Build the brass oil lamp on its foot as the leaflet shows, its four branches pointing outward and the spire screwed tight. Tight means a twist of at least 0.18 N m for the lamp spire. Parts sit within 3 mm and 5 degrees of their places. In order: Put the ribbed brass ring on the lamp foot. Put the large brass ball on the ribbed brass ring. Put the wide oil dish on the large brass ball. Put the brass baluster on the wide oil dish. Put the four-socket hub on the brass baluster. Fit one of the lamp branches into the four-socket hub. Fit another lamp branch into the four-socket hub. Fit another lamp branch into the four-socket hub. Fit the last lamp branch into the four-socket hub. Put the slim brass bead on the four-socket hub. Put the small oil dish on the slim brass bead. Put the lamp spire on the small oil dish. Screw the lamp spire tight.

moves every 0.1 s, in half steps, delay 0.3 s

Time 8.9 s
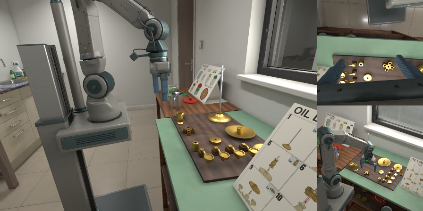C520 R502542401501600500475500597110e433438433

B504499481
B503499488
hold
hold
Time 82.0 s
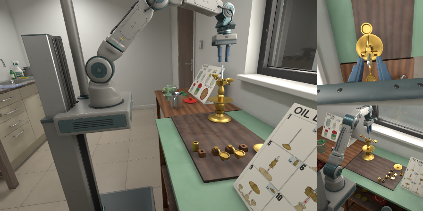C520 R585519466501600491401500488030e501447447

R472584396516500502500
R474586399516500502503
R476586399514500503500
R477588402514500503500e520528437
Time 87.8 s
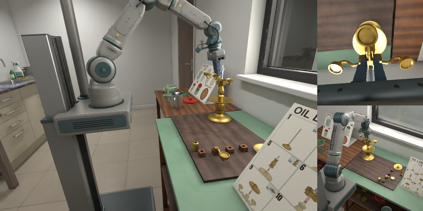C520 R581536473518598502488500599013e491442461

R500502500
R500504500
R498508500
R498510500
R500510500
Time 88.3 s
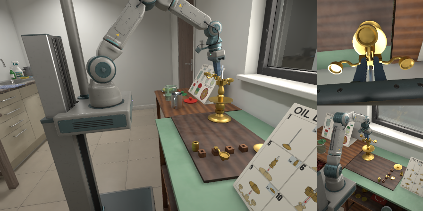C520 R581536473518598502488500599013e491442461

R500510500
R500510500
R498510500
R498510500
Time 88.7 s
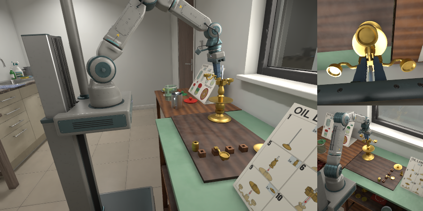C520 R581539473518598502488500599013e492442461

R498512500
R500512500
R500510500500500500513
hold
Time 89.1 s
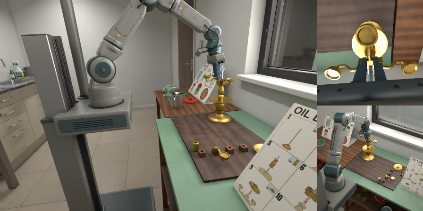C520 R581541473518598502488500599013e493443461

hold
hold
hold
hold
R497482497
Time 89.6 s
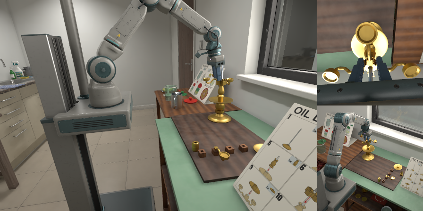C520 R581543473518598502488500599026e493444461

R492466492500502500500
R485460471500508502500
R479470445499516504500
R475488409500530508500
R469508385501542513503
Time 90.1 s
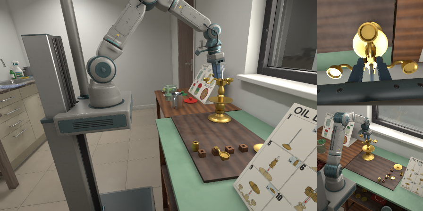C520 R580538472518598502489500599026e492442461

R467532376502554515500
R470552381502560515500
R470570389504566516500
R471580396506570516500e550534482
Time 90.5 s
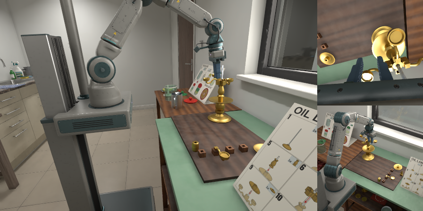C520 R574537453512599499512500599029e489439456

R470582398510574517500e554540474
R470580400511574515503
R470578398514572512500
R470576398514568510500
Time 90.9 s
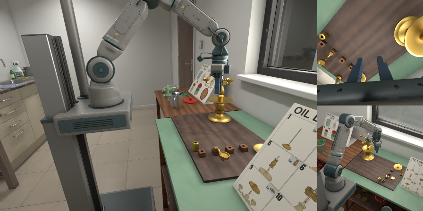C520 R568552431500600501556499583029e496443451

R470574398515564508500
R470572400513558505500
R471572404512548503500
R473570411510538502500
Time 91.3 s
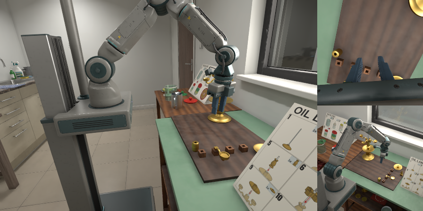C520 R561568410495599512589499545032e507451441

R481562435506524501500
R489548462
R495526486
R499508496498500500500
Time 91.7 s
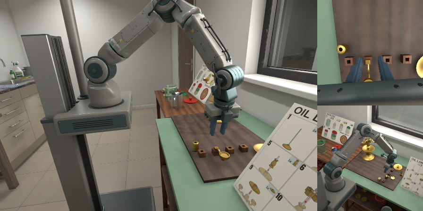C520 R555582391497598522599499514032e514461424

hold
hold
R500524502
R500546502
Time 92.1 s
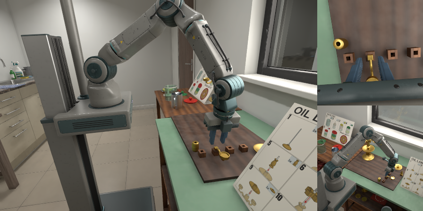C520 R554587388498598522599499512032e516465420

R500544500
R502522500
hold
hold
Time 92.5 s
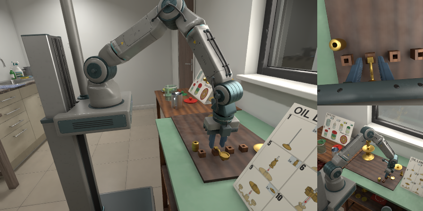C520 R554593389498598522599499512032e517468419

hold
R498500500500500500468
hold
hold
hold
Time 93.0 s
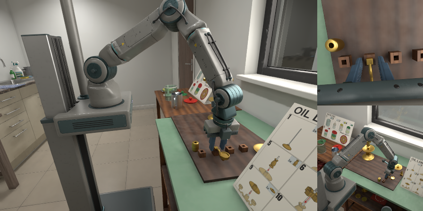C520 R554595389498598522599499512032e518470418

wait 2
R500478498
R502458500
R508444510
R514442526
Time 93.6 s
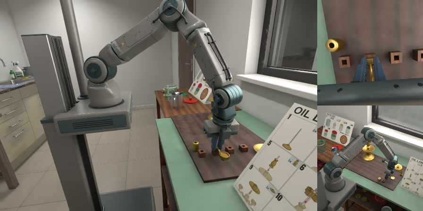C520 R554595389498598522599499512013e518470418

R527426548e481460551
R535410565500496500500
R542402579500484500500
R544402581500468500500
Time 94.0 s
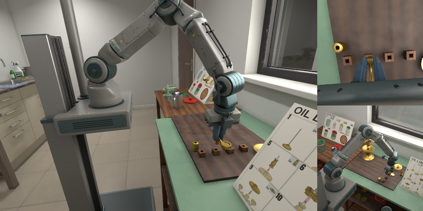C520 R556585391498598522599499512013e515464421

R545402583498454500500
R543404585498446500500
R544406587498438500500
R545408585498434500500
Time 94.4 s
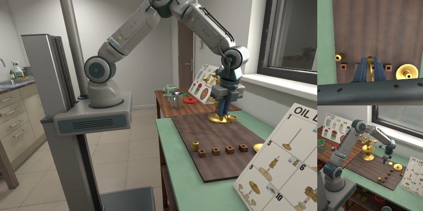C520 R565564407495598521596499527013e510455433

R546412586498430500500
R547414590499428498500
R549418593500426498500
R552424596500428498500
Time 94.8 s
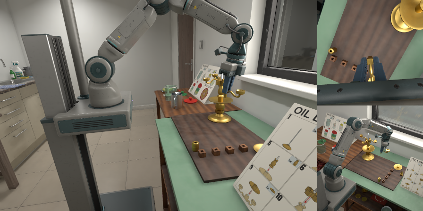C520 R574544425487598515576500565013e506451441

R555440602500432498500
R553458608499436498500
R545490608500446498500
R536518602500456498500
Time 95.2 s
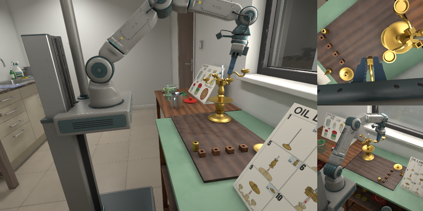C520 R584528444483598506534500594013e508453447

R517536589500466498500
R499540578500474498500
R489538553500484498500
R489536526
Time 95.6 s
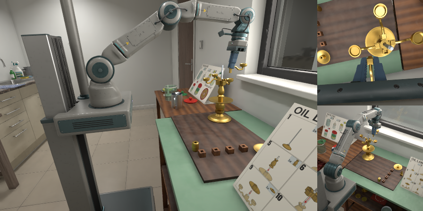C520 R593526462483598500501500600013e515465455

R494524507
hold
hold
hold
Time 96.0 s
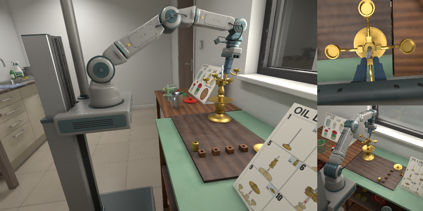C520 R592535474483599498488500599013e516468461

hold
R500502498
R500504498
R500508498
R500508500
R500510500
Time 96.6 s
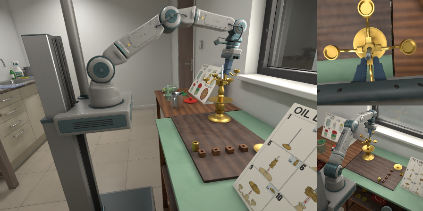C520 R592536474483599498488500599013e515468461

R500512500
R500512500
R500512500
R500510500e500504508
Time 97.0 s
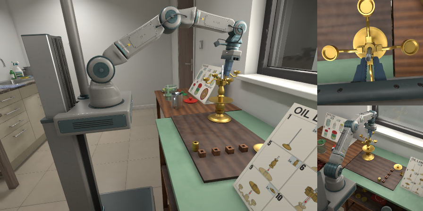C520 R592538474483599498488500599013e516469461

R500512500
R500510500
R500512500500500500513
hold
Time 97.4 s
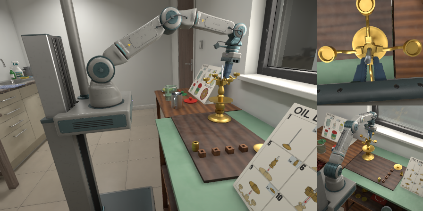C520 R592540474483599498488500599013e516469461

R500504500
hold
hold
hold
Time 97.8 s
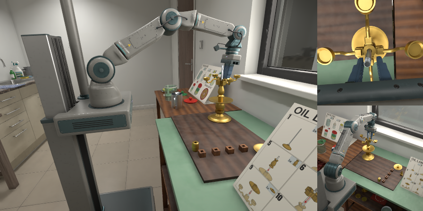C520 R592543474483599498488500599026e516470462

R504474501
R508444502
R502412500
R490402498
R469410490
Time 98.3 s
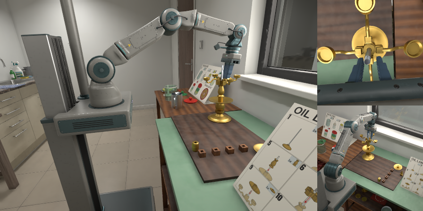C520 R593540474483599498488500599026e516470462

R451432483
R433464471500502500500
R424492458500506502503
R421524437499514506500
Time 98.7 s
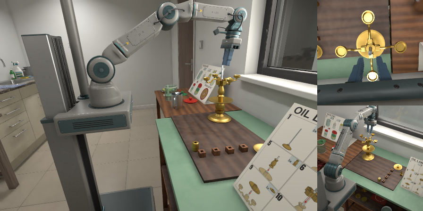C520 R590523474484599498488500599026e513464460

R427546422500524508504
R436562412500534510500
R442570409501540513504
R449576409502542515500
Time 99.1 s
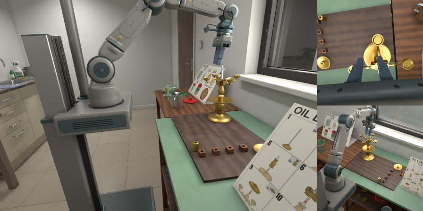C520 R574522464481598499495500600034e500448457

R453576410502546515504
R455576410502546515500e522512470
R454576412505546514504e527518468
R452578412505544512500
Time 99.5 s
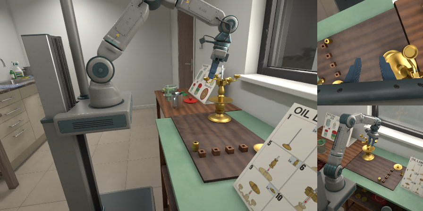C520 R562537446474596507523499597042e497444451

R453578410506542510500
R452576412506536510500
R452576414506528508500
R452580414503516505500
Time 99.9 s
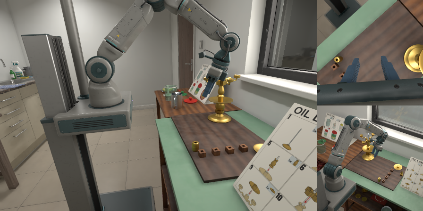C520 R552553428469593520553500585046e502447443

R452582414500508502503
R456582421500502500500
R462582431
R473572452
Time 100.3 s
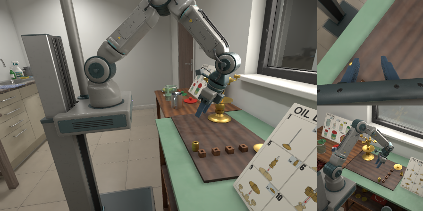C520 R542569410469591528566500575047e509453432

R484556475
R494530492
hold
hold
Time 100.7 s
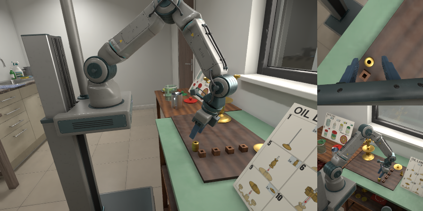C520 R535585398469591529567499574049e514462421

hold
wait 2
R500516500
R502534500
R502544500
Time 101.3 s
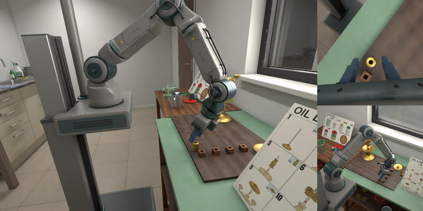C520 R534587397469591528567499575049e516465420

R500540500
R498528500
R500518500
hold
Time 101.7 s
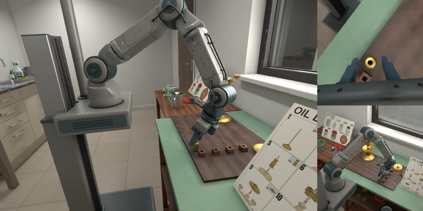C520 R535593397469591528567499575049e518468419

hold
hold
R500500500500500500460
R500500500500500500460
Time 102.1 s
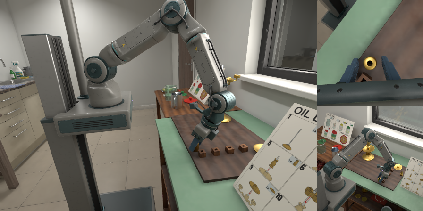C520 R535597397469591528567499575049e519472418

R500500500500500500465
hold
hold
hold
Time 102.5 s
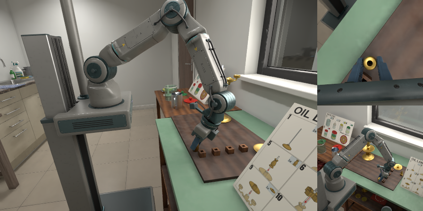C520 R535597397469591528567499575028e519472418

R501474502500494500500
R506444510500482500500
R520416528500462500500e478450554
R535404548500444500500
R547406559500432500500
R546414561500426502500
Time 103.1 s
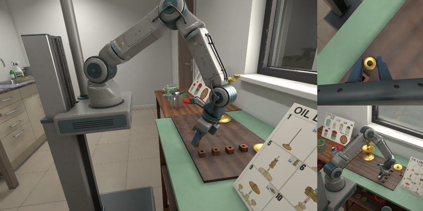C520 R536590398467591526560499580028e518468420

R541424558500422502500
R540428553500422500500
R535430548500422500500
R531428541500422500500
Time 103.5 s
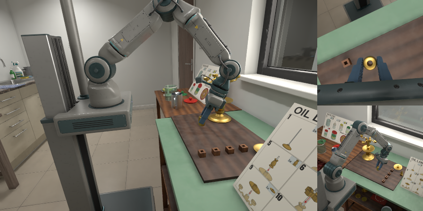C520 R545571410459591507516500599028e513459434

R526426537500424500500
R524424535500424500500
R521424532500424500500
R519424532500422500500
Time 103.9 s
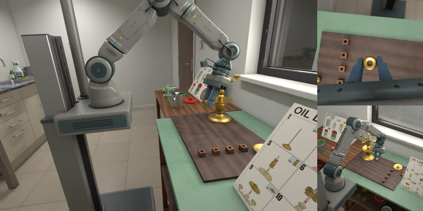C520 R552557419462591484462500592028e507452444

R518424533500422500500
R521426538500424500500
R528430546500424500500
R532436551500424500500
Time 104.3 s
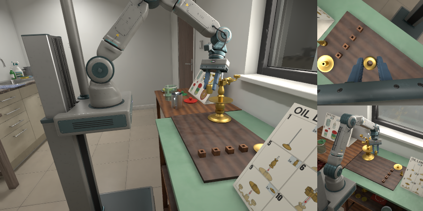C520 R556541426476591466419501559028e497443448

R538444561500422500500
R545450569500422500500
R550458579500424500500
R556464588500424500500e492498515
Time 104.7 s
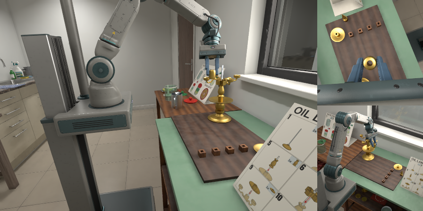C520 R562527435497591458400501509028e487436449

R564472599500424500500
R568476606500426500500
R566484599500436500500
R555492586500450498500
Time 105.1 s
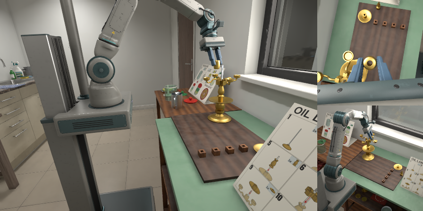C520 R571520449516591461407500462028e483434451

R537502559500470498500
R521508532500486498500
R510508511
hold
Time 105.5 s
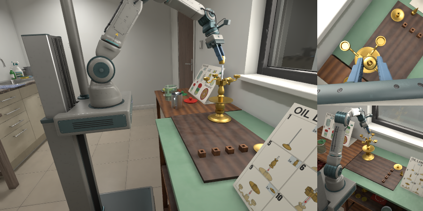C520 R585516471533590472436500423028e488438454

hold
R498498500
hold
hold
R498502500
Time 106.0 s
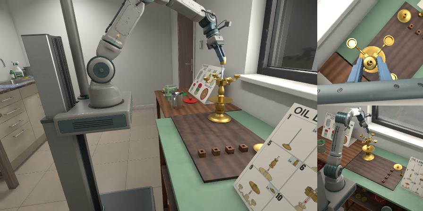C520 R587518473534590474438500421028e490439456

R498506500
R499508498
R500510498
R500510500
R500512500
hold
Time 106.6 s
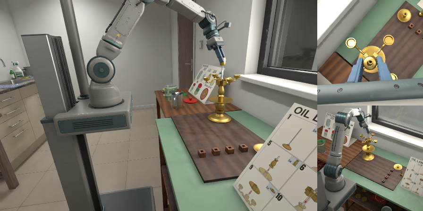C520 R587519473534590474438500421028e490439456

hold
R500500500
hold
hold
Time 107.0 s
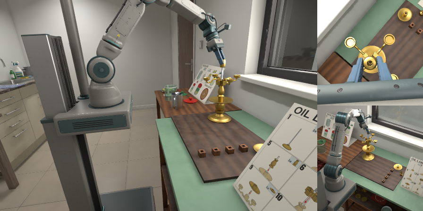C520 R587521473534590474438500421028e491440456

R498532500
R498566500
R500584500
R500572500
R498548500
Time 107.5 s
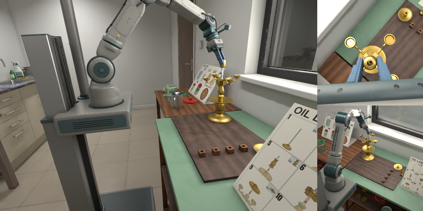C520 R587521473534590474438500421028e491440456

R498524500500498500514
R498508500
hold
hold
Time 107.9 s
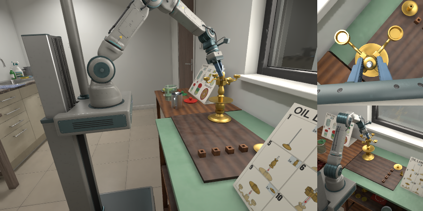C520 R587538473534590473438500421028e495444459

hold
hold
R492474506
R481448512
R468422511
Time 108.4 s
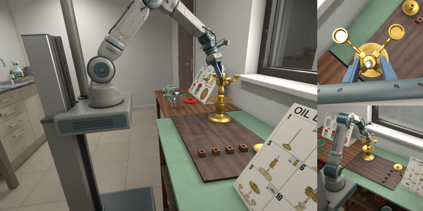C520 R587539473534590474439500421042e496444459

R463418501
R467432477
R474456448500502502500
R488486415500506500500
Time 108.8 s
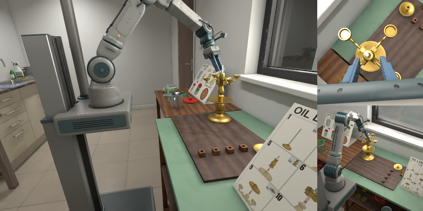C520 R583528475534590474439500421042e491440457

R501510391498510500500
R516534380499512498500
R529552384499514498500
R538566390497516497500
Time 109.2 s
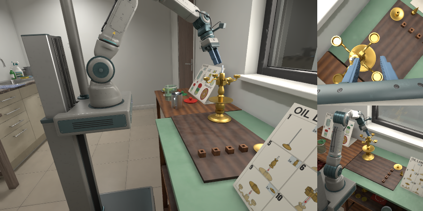C520 R578520466534590473438500422042e483434452

R541574395497518497500
R542580399495520497500
R539584403495520495500e564550500
R538586404495520495500e566554498
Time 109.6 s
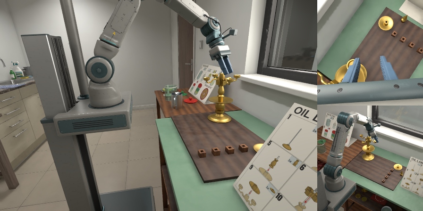C520 R584531439532589468429500429042e488436446

R536586408497520497500e566560492
R536588406497520497500
R536592408495518497503
R535592410495516497500
